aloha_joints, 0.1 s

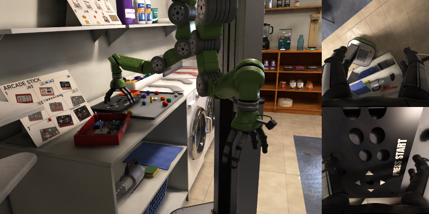R joints 42 -7 56 50 138 122 -49, 408 -488 35, 0 0 -100, -82 57 0, 126, tips 18 -90 136, 18 89 137, -18 89 137, -18 -90 136. L joints 89 -42 50 105 120 148 -126, 86 438 76, 0 0 -100, 92 39 0, 126, tips 18 74 147, 18 -74 147, -18 -74 147, -18 74 147. Torso joints 802. Base. Camera 498 1123 477, -20 -93 -29, -97 23 -5
[1.551, -0.737, 0.876, 1.828, 2.092, 2.583, -2.206, 1.00, 0.018, 0.074, 0.147, 0.018, -0.074, 0.147, -0.018, -0.074, 0.147, -0.018, 0.074, 0.147, 0.725, -0.117, 0.969, 0.866, 2.404, 2.133, -0.850, 1.00, 0.018, -0.090, 0.136, 0.018, 0.089, 0.137, -0.018, 0.089, 0.137, -0.018, -0.090, 0.136, 0.802, 0.000, 0.000, 0.000]

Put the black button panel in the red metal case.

[1.551, -0.737, 0.875, 1.828, 2.092, 2.583, -2.205, 1.00, 0.018, 0.074, 0.147, 0.018, -0.074, 0.147, -0.018, -0.074, 0.147, -0.018, 0.074, 0.147, 0.726, -0.112, 0.932, 0.872, 2.434, 2.083, -0.828, 1.00, 0.018, -0.090, 0.136, 0.018, 0.090, 0.136, -0.018, 0.090, 0.136, -0.018, -0.091, 0.136, 0.802, 0.000, 0.000, 0.000]
